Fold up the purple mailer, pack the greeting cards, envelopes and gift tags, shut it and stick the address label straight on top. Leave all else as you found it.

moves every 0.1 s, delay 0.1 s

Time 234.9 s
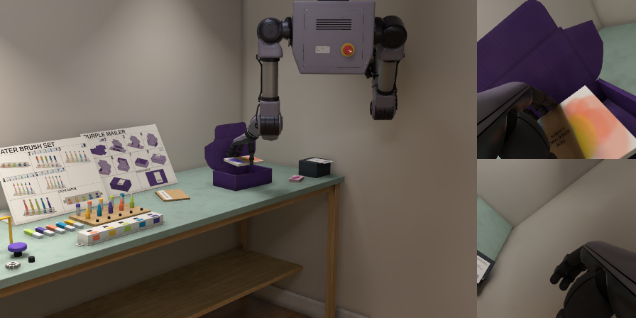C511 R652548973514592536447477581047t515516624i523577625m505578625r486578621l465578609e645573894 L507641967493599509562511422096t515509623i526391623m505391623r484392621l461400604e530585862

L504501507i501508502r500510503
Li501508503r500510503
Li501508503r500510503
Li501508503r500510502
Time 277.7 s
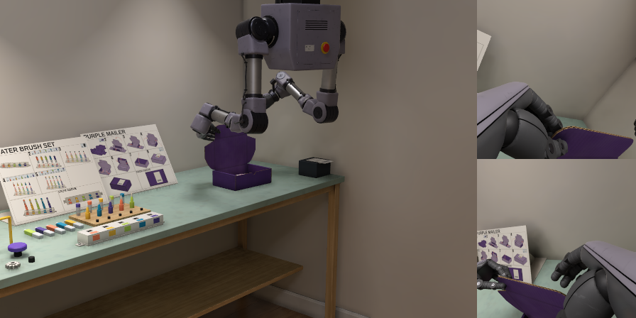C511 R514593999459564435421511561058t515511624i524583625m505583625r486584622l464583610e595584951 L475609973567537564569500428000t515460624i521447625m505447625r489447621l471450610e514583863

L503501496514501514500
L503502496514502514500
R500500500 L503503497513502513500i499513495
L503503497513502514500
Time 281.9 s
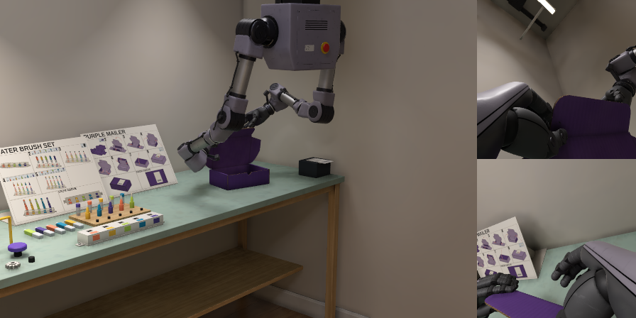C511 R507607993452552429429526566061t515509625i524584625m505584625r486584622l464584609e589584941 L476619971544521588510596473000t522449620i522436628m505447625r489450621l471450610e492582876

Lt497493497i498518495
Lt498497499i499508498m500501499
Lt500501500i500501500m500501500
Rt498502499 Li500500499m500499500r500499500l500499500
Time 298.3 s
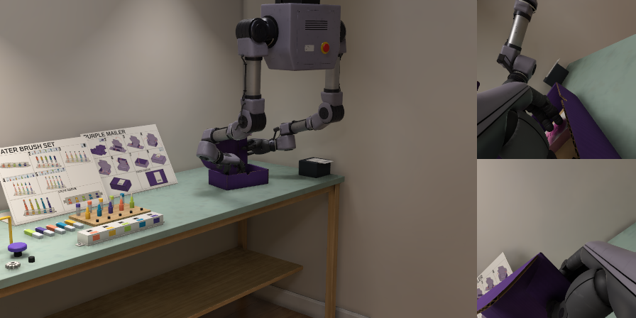C511 R504633999418517445444500583007t515539621i522560624m505561624r488559622l469560609e602585952 L497659961518588544418538458047t515484623i523422625m505422625r486422622l465421610e513585882

R509500500i500501500m500502500r500502500l500502500
R509500501t500498500i500503500m500504500r500504500l499504500 Lt505514501
R510500502500502500500t500490501i501509500m500509500r499506499l499506500
R512500502500504500500t501482502i501514500m500513501r499512499l497514500
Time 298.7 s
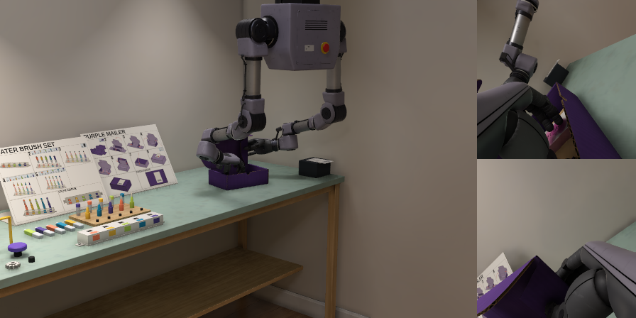C511 R507633999418517445444500583014t515535622i522564625m505564624r488564622l468564610e605584952 L497659961518588544418538458046t515483624i523422625m505422625r486422622l465421610e513585882

R514500504500506500500t501479501i501514500r499512499
R514500507500507500500t501481501i501507501m500506501r499509500l498509500
R516500510499507500500t500490500
R518500514500506500500t500501500i500499500
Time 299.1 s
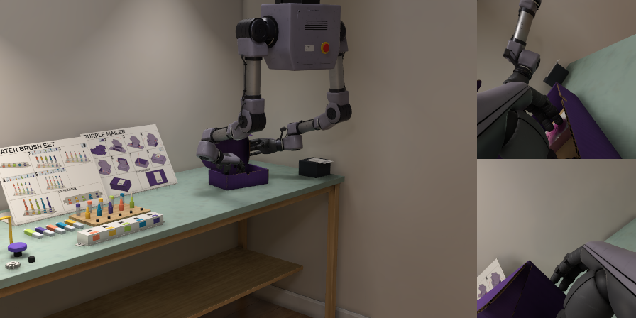C511 R513633999414518452451500587050t515513624i523579625m505577625r487577621l466577610e610584950 L497659961518588544418538458046t515483624i523422625m505422625r486422622l465421610e513585882

R521500519501506498500t500506500i500499500
R520501517501504497500
R512500510501502498500
Lt505515500
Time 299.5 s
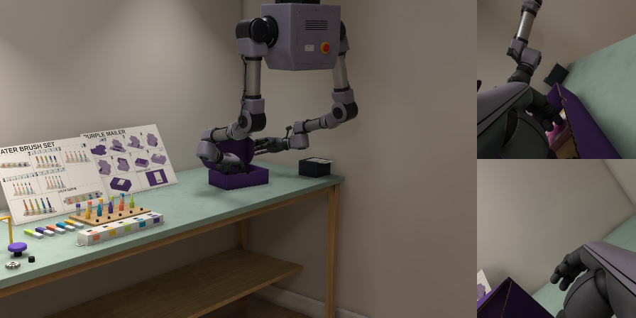C511 R521633999411520459458500591049t516515624i523578625m505577625r486578622l465579610e618583952 L497659961518588544418538458046t515483624i523422625m505422625r486422622l465421610e513585882

hold
hold
R510499488506496500500 L502489495
R520497477513492500500 L501471492
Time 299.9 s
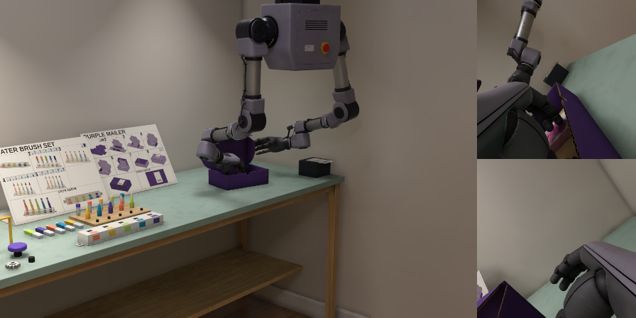C511 R522633999411521460459500591048t516515624i523578625m505577625r486578622l465579610e618582953 L497659961518588544418538458046t515483624i523422625m505422625r486422622l465421610e513585882

R522497473515491500500 L502464485t499499500
R517496477515491500500 L499466478500499498500t496490500
R513498479515491500500 L482478475498496494500t496489500
R512498479516490500500 L464488476496493490500t498492500
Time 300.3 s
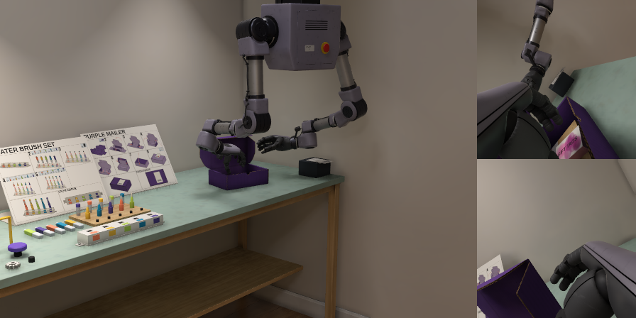C511 R530631999416531455448481583048t516515624i523578625m505577625r486578622l465579610e627580949 L497646955519588543418539457055t517492624i523422625m505422625r486422622l465421610e517584872

R509499481515490500500 L455493481495491488500t499496500
R510500482515490500500 L457494484494490486500
R509500482515490500500 L460495486494490486500
R507500482515491500500 L462495488494489486500
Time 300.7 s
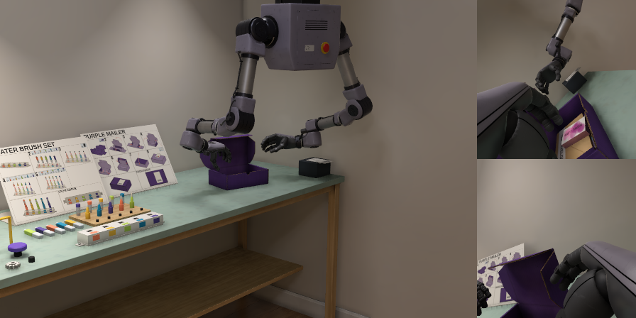C511 R535631991423543452437463568048t516515624i523578625m505577625r486578622l465579610e632578947 L480642946529587539432548444047t515484624i523422625m505422625r486422622l465421610e498582861

R505500484515491500500 L466495490494489486500
R504501485515490500500 L468496492494490486500
R502501486515490500500 L470497495494490486500
R500502487515491500500 L473497497494490487500
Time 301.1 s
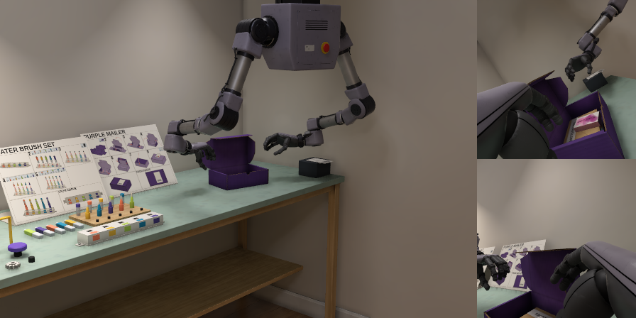C511 R538632983430554453428449548048t516515624i523578625m505577625r486578622l465579610e634577945 L465639941542583537454554430047t515484624i523422625m505422625r486422622l465421610e484577860

R499503487515490500500 L475497497493490487500
R498503488515490500500 L477498499494490487500
R496503490515491500500 L479498502494490487500
R495504490515491500500 L481498504494490486500
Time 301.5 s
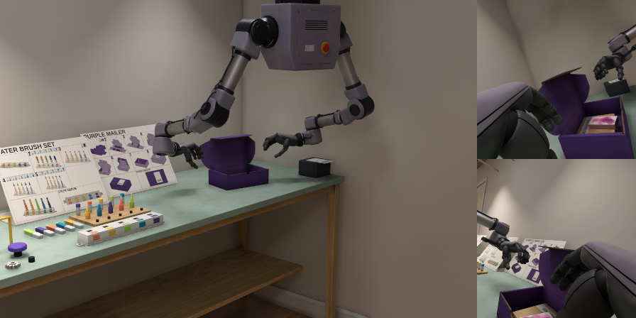C511 R538633978437565457423441524048t516515624i523578625m505577625r486578622l465579610e632578942 L454638940553577536477554419047t515484624i523422625m505422625r486422622l465421610e476575863

R492505491515491500500 L483499506495490486500
R491505492515491499500 L485500507495490486500
R490505493515490499500 L487499509495490486500
R489506494515490500500 L489499510495490486500
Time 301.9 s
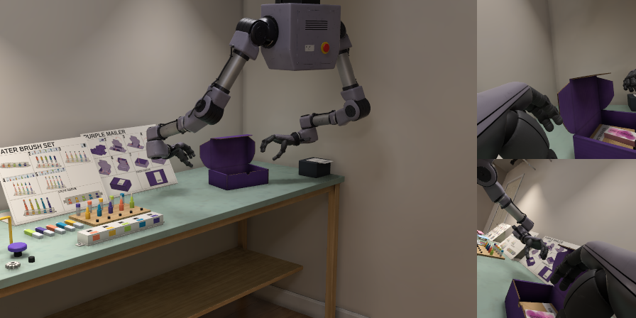C511 R535636974443574465421439499048t516515624i523578625m505577625r486578622l465579610e627579938 L447637943563567539502549413047t515484624i523422625m505422625r486422622l465421610e470573868

R487507495515491500500 L491500513495490486500
R485507495515491500500 L492501514495490486500
R484507496515491499500 L494501515495490486500
R482508497516490499500 L496501517496489486500
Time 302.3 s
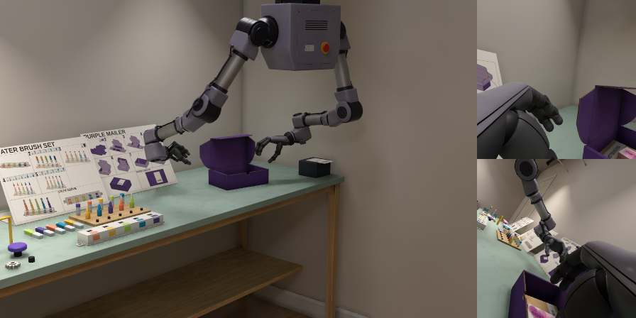C511 R529639972447581475423442474048t516515624i523578625m505577625r486578622l465579610e617581935 L443636948570556544524540411047t515484624i523422625m505422625r486422622l465421610e468572874

R481509498516490500500 L497502518496489486500
R480509499515491500500 L499503519496489486500
R477510501514491501500 L501502521497489485500
R475510503513492501500 L503502522497489485500
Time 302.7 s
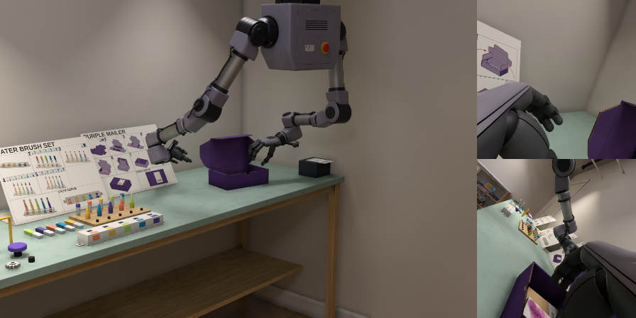C511 R521643972450586488428451450048t516515624i523578625m505577625r486578622l465579610e604583932 L442636957573543553546526415047t515484624i523422625m505422625r486422622l465421610e469573878

R484506503508495501500 L504503524497490486500
L507504525497490486500
R501501500 L511505528498489486500
L514506528498490487500
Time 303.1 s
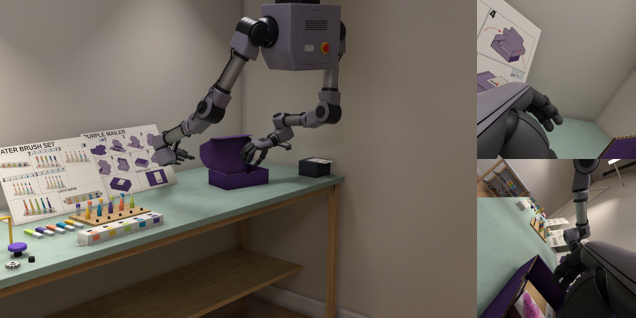C511 R514646973449586495434457439048t516515624i523578625m505577625r486578622l465579610e596583933 L443637967572529563563510423047t515484624i523422625m505422625r486422622l465421610e473575883

R500500500 L509503518499494492500
hold
L499500499500499500500
hold
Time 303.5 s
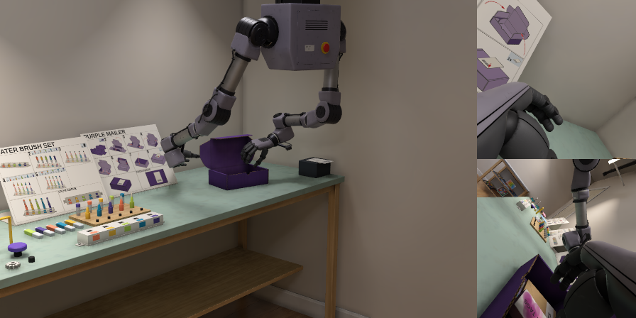C511 R514646973449586495434457439048t516515624i523578625m505577625r486578622l465579610e596583933 L447638976569521569571500429047t515484624i523422625m505422625r486422622l465421610e477577886

hold
hold
L500500500
R501500501
hold
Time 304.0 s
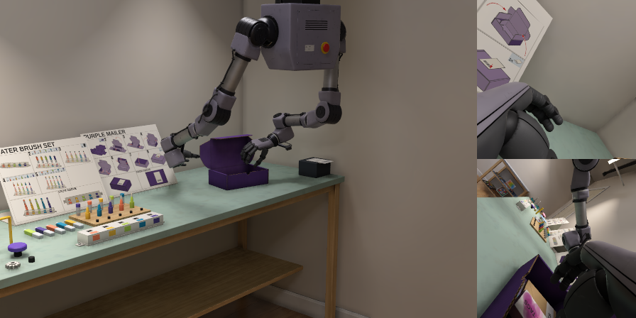C511 R514646973449586495434457439048t516515624i523578625m505577625r486578622l465579610e596583933 L447638975569521569571500430047t515484624i523422625m505422625r486422622l465421610e478577885

hold
hold
R497520500502500498500 L501500500
R495538499503500496500 L503500501
R496531499
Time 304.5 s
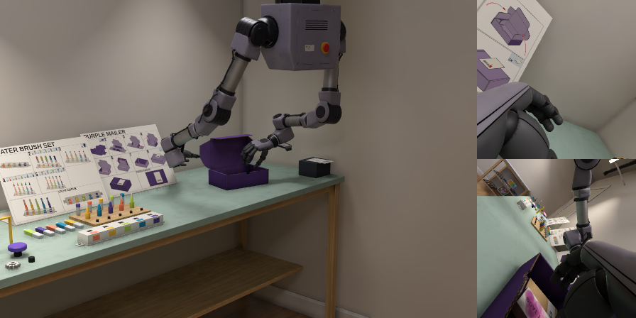C511 R514650973450587495433458439048t516515624i523578625m505577625r486578622l465579610e595583934 L447638976569521569571500429047t515484624i523422625m505422625r486422622l465421610e478577885

R499517500
R501510501
R501509500 L500500498t500502500i500498500m500498500r500498500l500498500
R500508499t500498501 L504502491501499499500i500497500m500497500r500497500
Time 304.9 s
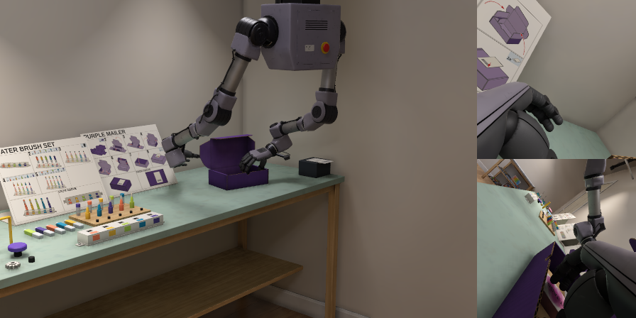C511 R513659973452588497432461438046t515517624i523578625m505577625r486578622l465579610e592583938 L448638976569521569571500430047t515484624i523422625m505422625r486422622l465421610e478577885

L509504484502499497500t500502500i500498500
Rt501494502 L513503482502500498500
Rt502491502 L514502483t500502500
Rt502489502 L516504484
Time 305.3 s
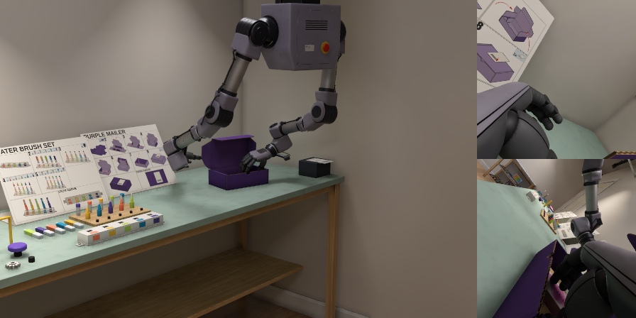C511 R513660973453588498432462438041t513522623i523578625m505577625r486578622l465579610e592583938 L451639971569518570571500430050t515485624i523420625m505420625r486420622l465420610e481579880

Rt502488502 L516504487
Rt503487502 L517504490t500504500
Rt503486501 L518503493t500505500
Rt503484501 L518501498t499506500
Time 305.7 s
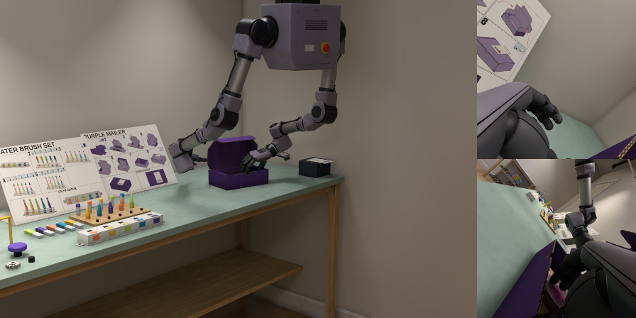C511 R513659973453588498432462438041t514522624i523578625m505577625r486578622l465579610e592583938 L458640965569518570571500430049t516483624i523420625m505419625r486419622l465420610e486580873

Rt503484501 L518499502t499507501
Rt503483501 L517496505t499508501
Rt503482501 L514493507t500508501
L511490510t500506500
